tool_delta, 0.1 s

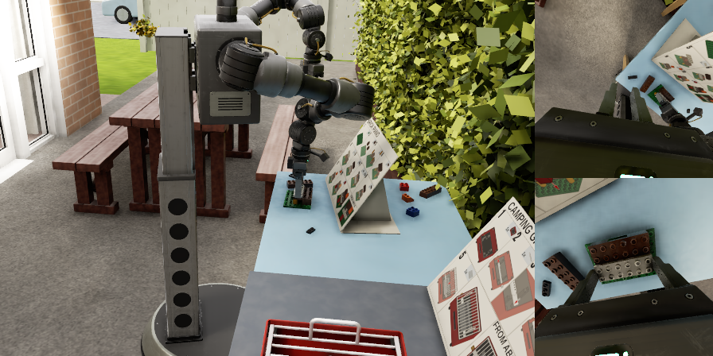R 134 755 1648, 0 100 0, -13 0 -99, 95. L 178 485 1942, 0 100 1, 39 1 -92, 25. Base. Camera 804, 1 40 92, 100 -3 0

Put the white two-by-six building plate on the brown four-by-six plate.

R500500503500500500515 L500500500 B500500500
